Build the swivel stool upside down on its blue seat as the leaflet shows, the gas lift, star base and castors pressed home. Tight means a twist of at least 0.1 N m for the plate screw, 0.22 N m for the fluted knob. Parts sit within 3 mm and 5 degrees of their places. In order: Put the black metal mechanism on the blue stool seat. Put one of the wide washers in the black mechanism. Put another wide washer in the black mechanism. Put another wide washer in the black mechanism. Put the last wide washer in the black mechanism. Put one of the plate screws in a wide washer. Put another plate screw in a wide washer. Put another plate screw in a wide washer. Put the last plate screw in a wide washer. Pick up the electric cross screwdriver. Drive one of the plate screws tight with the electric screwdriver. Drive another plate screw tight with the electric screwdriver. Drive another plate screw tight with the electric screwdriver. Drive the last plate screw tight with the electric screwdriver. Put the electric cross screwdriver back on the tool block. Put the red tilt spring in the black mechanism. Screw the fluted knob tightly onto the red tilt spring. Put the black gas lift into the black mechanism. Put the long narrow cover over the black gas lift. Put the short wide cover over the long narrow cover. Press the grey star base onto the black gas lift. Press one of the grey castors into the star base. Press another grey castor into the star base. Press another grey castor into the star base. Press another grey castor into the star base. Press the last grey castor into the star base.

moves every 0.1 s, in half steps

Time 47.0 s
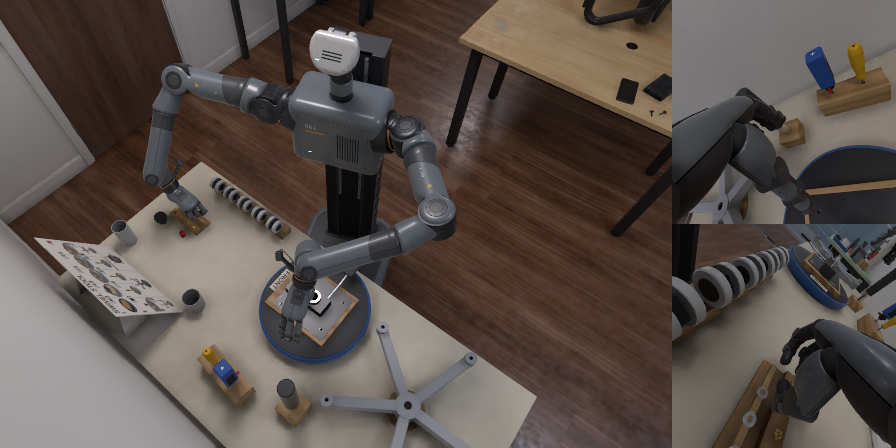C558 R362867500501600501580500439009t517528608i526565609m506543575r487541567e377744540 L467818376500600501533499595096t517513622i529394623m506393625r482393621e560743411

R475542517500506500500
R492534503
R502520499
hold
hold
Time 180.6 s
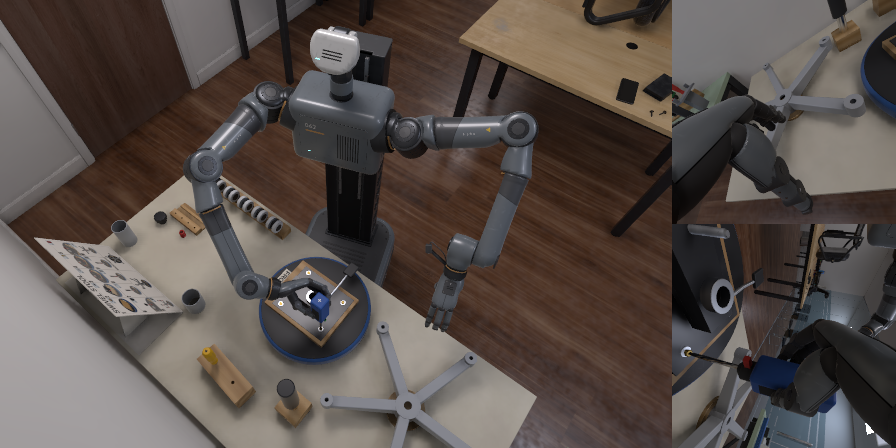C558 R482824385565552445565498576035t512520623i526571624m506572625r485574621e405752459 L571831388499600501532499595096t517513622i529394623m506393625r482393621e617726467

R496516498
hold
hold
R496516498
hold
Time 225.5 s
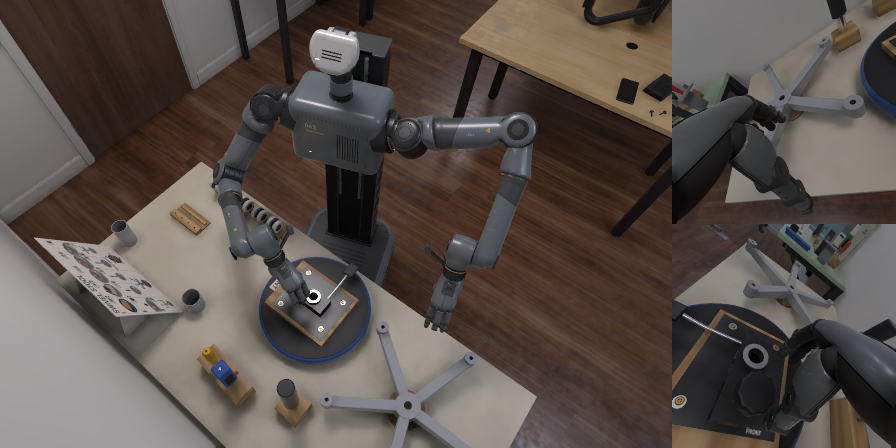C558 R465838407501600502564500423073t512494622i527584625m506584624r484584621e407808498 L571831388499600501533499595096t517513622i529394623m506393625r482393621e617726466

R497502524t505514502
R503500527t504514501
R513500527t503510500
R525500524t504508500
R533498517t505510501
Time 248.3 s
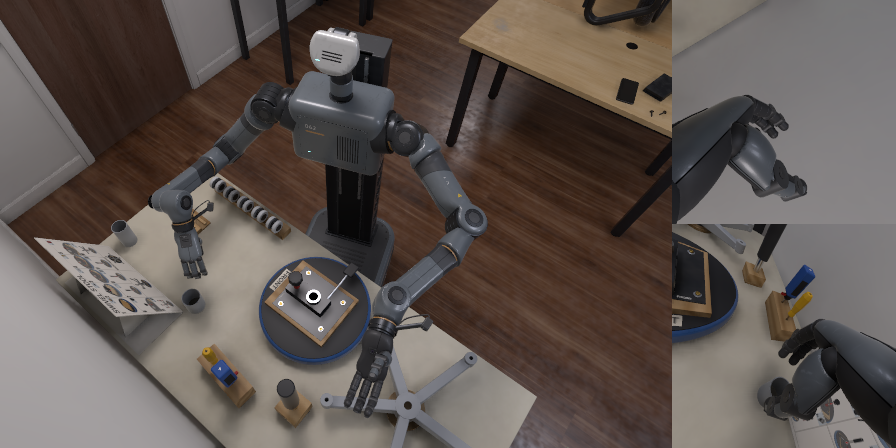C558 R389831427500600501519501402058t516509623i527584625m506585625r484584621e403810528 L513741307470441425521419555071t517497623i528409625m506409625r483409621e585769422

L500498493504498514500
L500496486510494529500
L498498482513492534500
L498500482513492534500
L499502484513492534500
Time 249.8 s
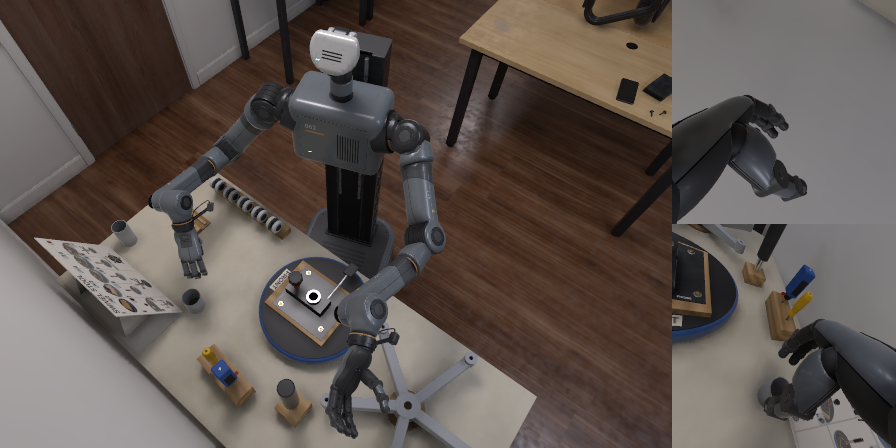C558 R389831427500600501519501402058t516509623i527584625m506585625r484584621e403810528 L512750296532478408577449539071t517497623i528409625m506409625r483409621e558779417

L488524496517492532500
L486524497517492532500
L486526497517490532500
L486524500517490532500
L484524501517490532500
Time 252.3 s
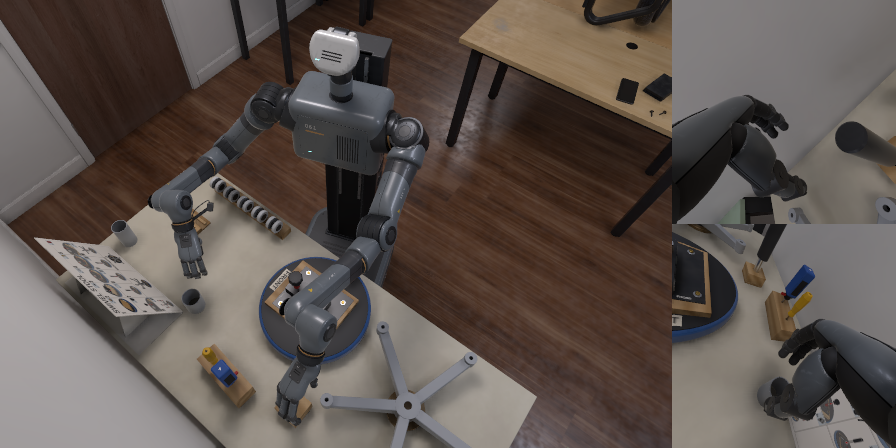C558 R389831427500600501519501402058t516509623i527584625m506585625r484584621e403810528 L474795316515597480563506577071t517497623i528409625m506409625r483409621e525773419

L462526530527484523500
L463528532526486521500
L462538533521490517500
L465546530515492512500
L477546520509496506500
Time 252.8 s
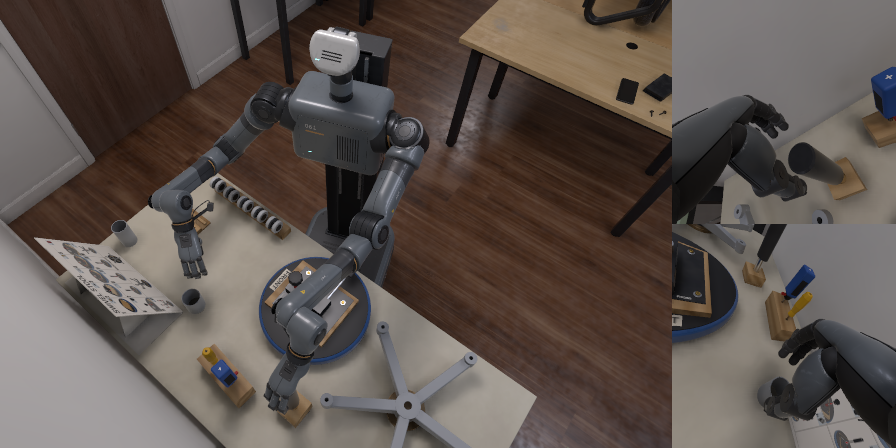C558 R389831427500600501519501402058t516509623i527584625m506585625r484584621e403810528 L464804325501600499555500584071t517497623i528409625m506409625r483409621e520774421

L493540507
L501524502500500500500
hold
hold
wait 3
L502500499
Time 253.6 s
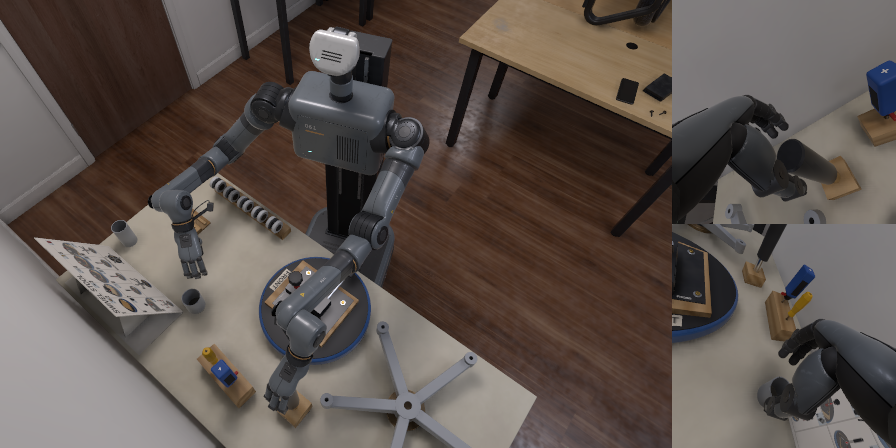C558 R389831427500600501519501402058t516509623i527584625m506585625r484584621e403810528 L463809326501600501554499584071t517497623i528409625m506409625r483409621e520776422

hold
hold
hold
L498516501
L496534501499498503500
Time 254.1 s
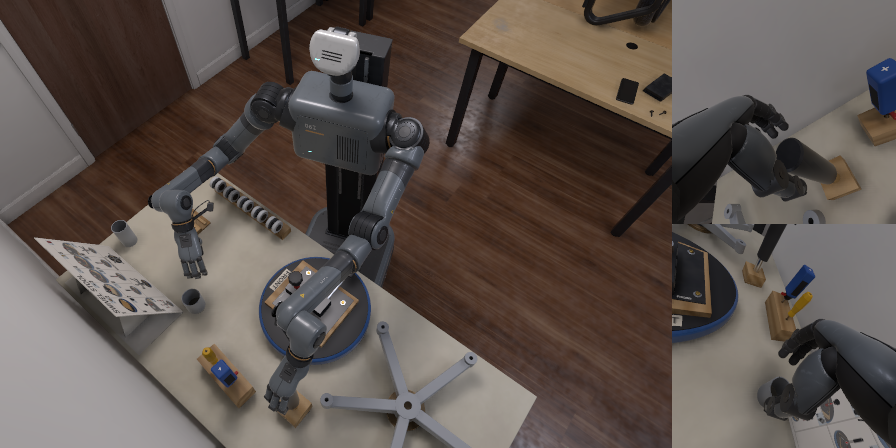C558 R389831427500600501519501402058t516509623i527584625m506585625r484584621e403810528 L463812326500600501554499584071t517497623i528409625m506409625r483409621e520776422

L496548501
L497550499
L500542500
L501530502
L501516502
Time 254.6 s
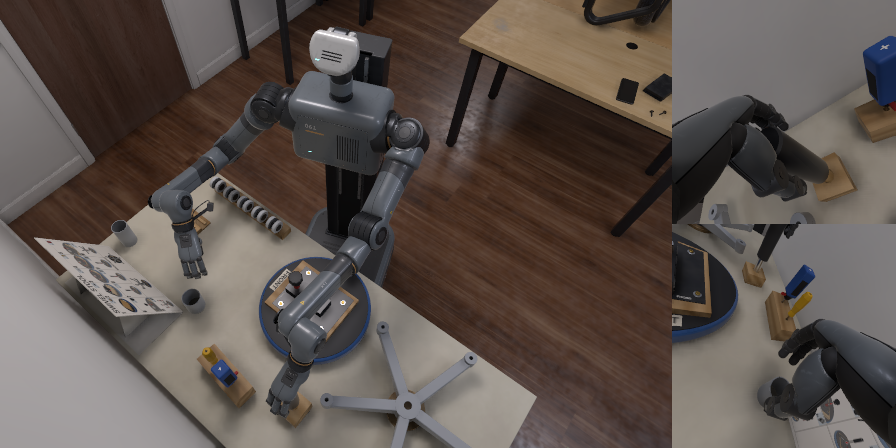C558 R389831427500600501519501402058t516509623i527584625m506585625r484584621e403810528 L463823326499600501554500584071t517497623i528409625m506409625r483409621e520779423

hold
L500500500
hold
Lt500496500i500503500m500503500r500503500
Lt500494500i500505500m500505500r500505500
Lt500494500m500505500
Lt500494500i500505500m500505500r500505500
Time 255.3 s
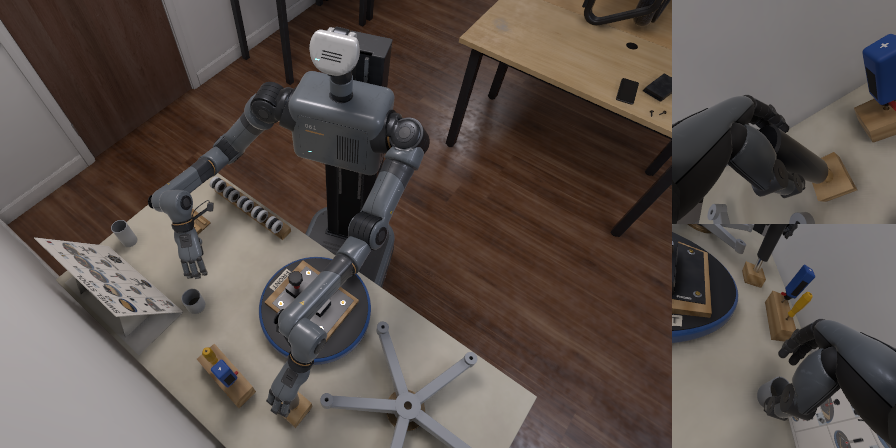C558 R389831427500600501519501402058t516509623i527584625m506585625r484584621e403810528 L463823326499600501554500584061t517492623i527414625m506414625r484413621e520779424

Lt500495500i500505500m500505500r500505500
Lt500495500i500505500m500505500r500505500
Lt500496500i500505500m500505500r500505500
Lt500496500i500505500m500505500r500505500
Lt500496500i500505500m500505500r500505500
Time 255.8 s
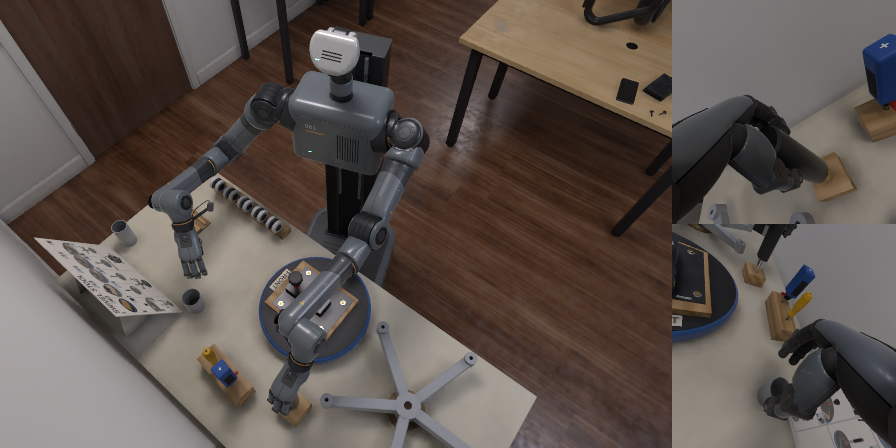C558 R389831427500600501519501402058t516509623i527584625m506585625r484584621e403810528 L463823326499600501554500584047t517485623i526422625m506422625r485421621e520779424

Lt500496500i500505500m500505500r500505500
Lt500496500i500505500m500505500r500505500
Lt500501500i500505500m500500499r500505500
Li500502500m500499500r500505500
Lt501480497i499510498m500506499r500504500
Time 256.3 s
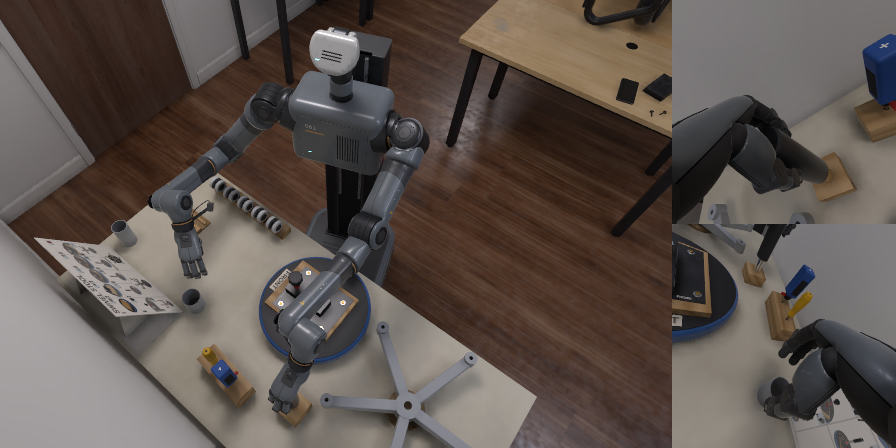C558 R389831427500600501519501402058t516509623i527584625m506585625r484584621e403810528 L463823326499600501554500584044t517485623i526427625m506423625r485429621e520779424

Lt504460488i498520494m500513497
Lt506448478i498529490m500517495
Lt506453481i498527491
Lt506459485i498525492r500503500
Lt506464488i498523494m500516496
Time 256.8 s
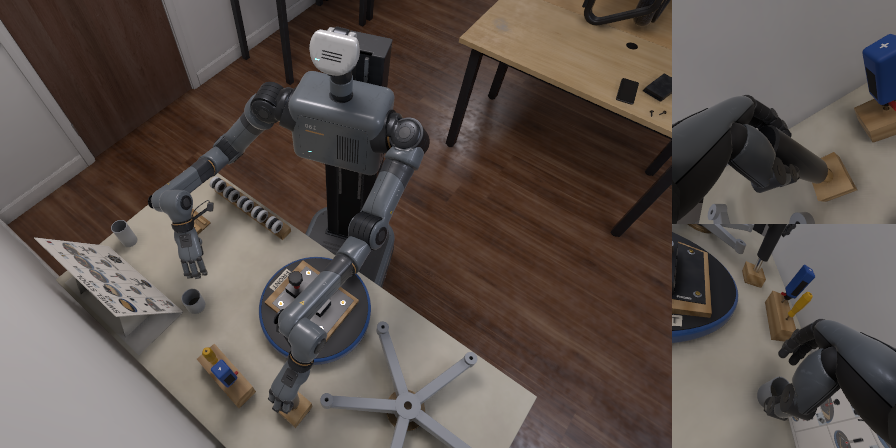C558 R389831427500600501519501402058t516509623i527584625m506585625r484584621e403810528 L463823326499600501554500584038t515480623i526427625m506424625r486432621e520779424

hold
hold
L500484500
L500464500
L499436498t506461486i498524492m500516495
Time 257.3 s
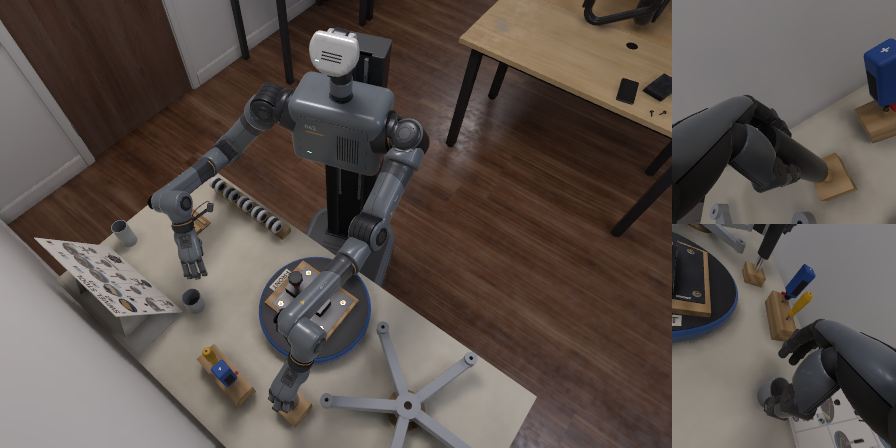C558 R389832426500600501519501402058t516509623i527584625m506585625r484584621e403810528 L463820326500600501554499584039t516481623i526427625m506424625r486433621e520779423

L499416503498502501500t507456482i498527491m500518494
L503404519498512501500t507452479i498530489m500520493
L509410539500524500500t508450477i497531489e537516495
L515432567500530500500e563540497
R501498502 L520454592500534500500t508451477e577556504
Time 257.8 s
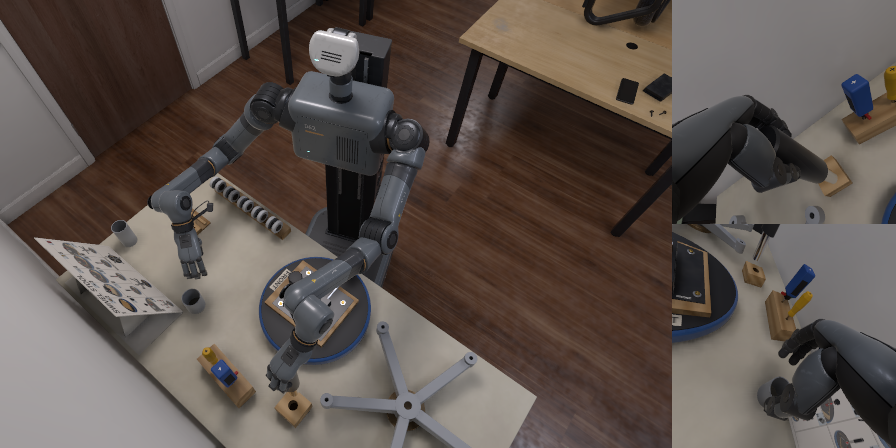C558 R389831426501600501519501402058t516509623i527584625m506585625r484584621e403810528 L465800336499600500568501573038t516480623i526427625m506424625r486433621e527782422

L520464607502536499500e567554513
R501498502 L518466610502536499500e548548521
R499498503 L517466609502536499500
L518468606503536501500
L518468606503536501500
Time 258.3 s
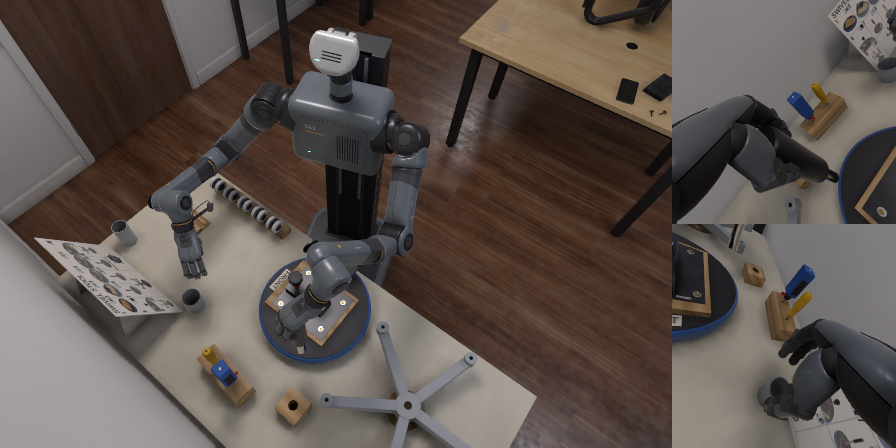C558 R389831426501600501519501402058t516509623i527584625m506585625r484584621e403810528 L470792365499600500588501547038t516480623i526427625m506424625r486433621e541796427

L519468608502536499500
L520466607502536499500e529520514
L519466605502536499500e553506501
L519468605502536499500e571492491
L519476605503536501500e575484491
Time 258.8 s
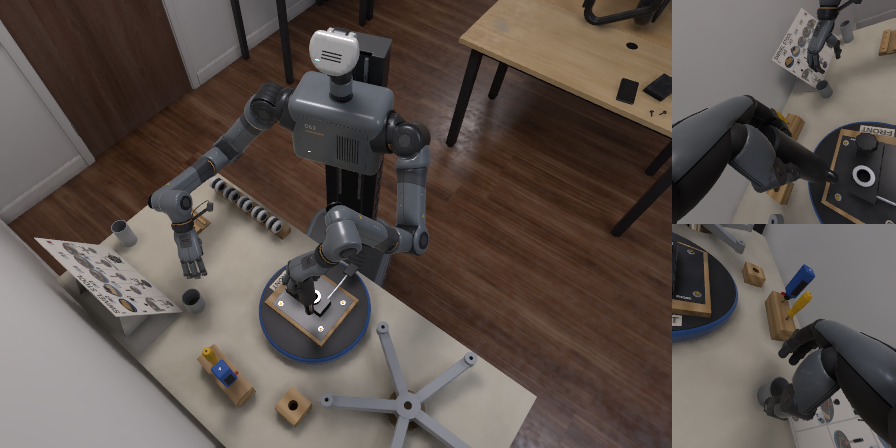C558 R389831426501600501519501402058t516509623i527584625m506585625r484584621e403810528 L476785391500600499598500518038t516480623i526427625m506424625r486433621e552799429

L516494593503534501500e572486496
R501500502 L513512573503530501500e563490501
L507524543502520499500e542500508
L500528514e519508511
L498518501503502501500e510508508
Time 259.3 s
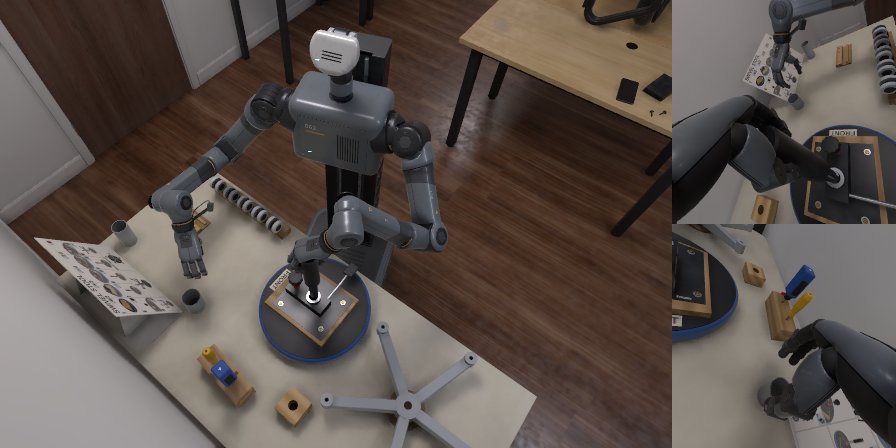C558 R389831426500600501519501402058t516509623i527584625m506585625r484584621e403810528 L479790407500600500600500497038t516480623i526427625m506424625r486433621e566798431

L500502500
hold
hold
Lt509451477i497531488m500521492
hold
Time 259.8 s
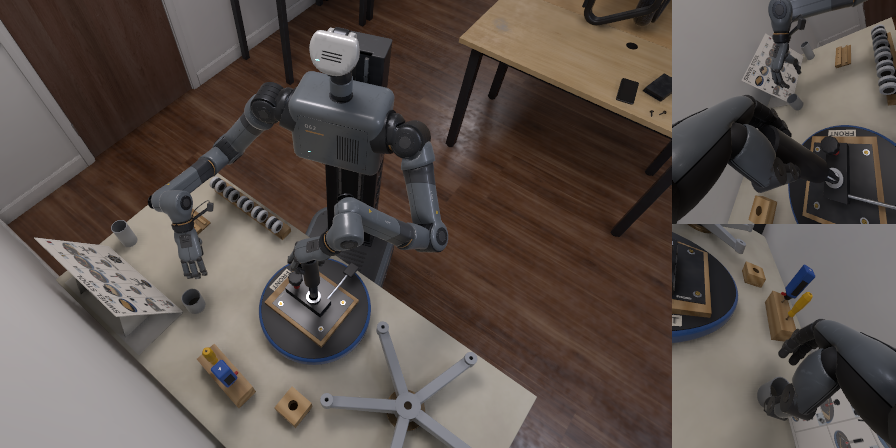C558 R389831426500600501519501402058t516509623i527584625m506585625r484584621e403810528 L479791407500600501600500496038t516480623i526427625m506424625r486433621e566798431

L499494503
hold
hold
hold
L498498501
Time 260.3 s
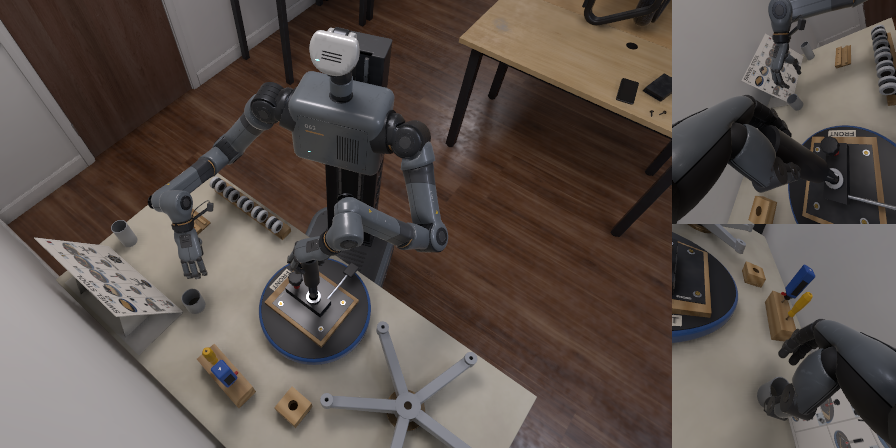C558 R389831426500600501519501402058t516509623i527584625m506585625r484584621e403810528 L478791407500600501600500496038t517480623i526427625m506424625r486433621e566798431

L498502501
L498506501
L500506500
L500508500
L501510502
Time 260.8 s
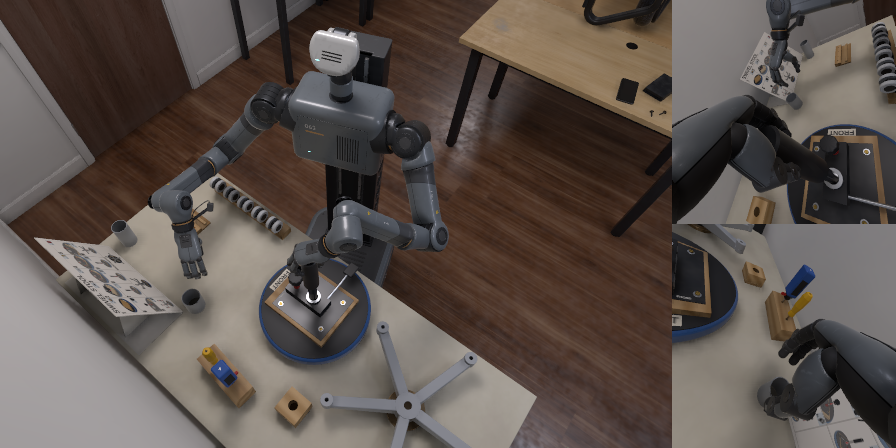C558 R389831426500600501519501402058t516509623i527584625m506585625r484584621e403810528 L478794407500600501600500496038t517480623i526427625m506424625r486433621e567799432

L502516503498500501500
L501524504
L502530506496500501500
L502532506
L501526504
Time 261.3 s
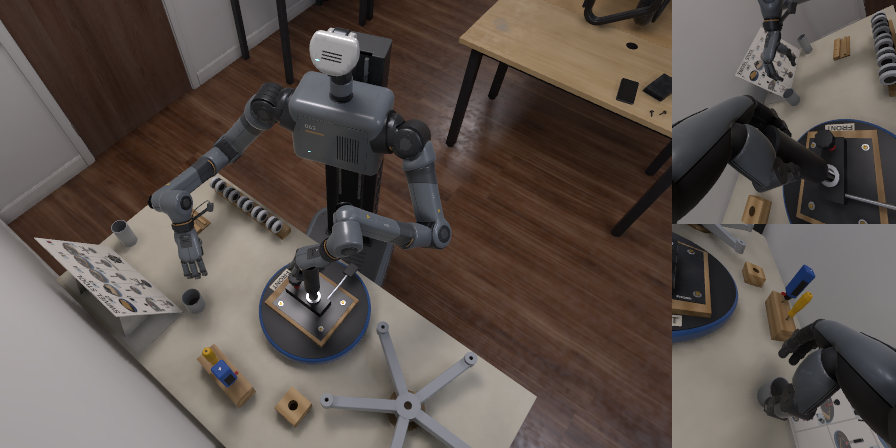C558 R389831426500600501519501402058t516509623i527584625m506585625r484584621e403810528 L478802407500600499600500496038t517480623i526427625m506424625r486433621e570803436

L502516503
L501504502
L501498502
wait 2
L501504502
L501510502
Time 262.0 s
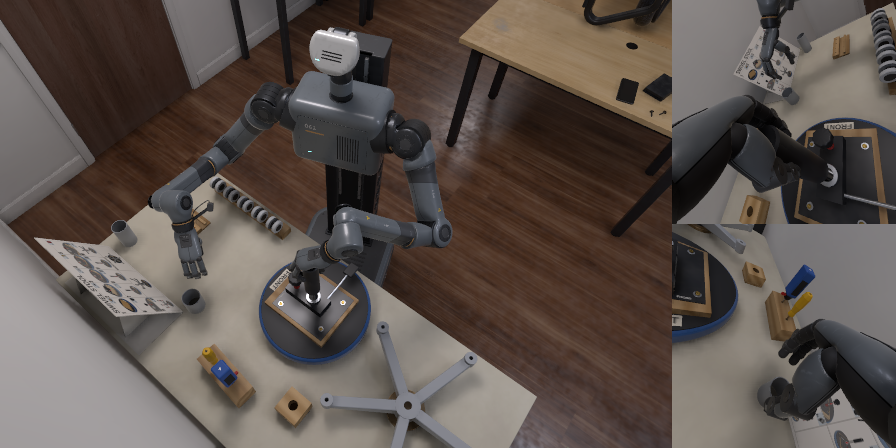C558 R389831427500600501519501402058t516509623i527584625m506585625r484584621e403810528 L478805408499600499600501496038t517480623i526427625m506424625r486433621e571803438

L501516502
L500520500
L501526497
L501532497
L502536499t506451477i497530489m500519494
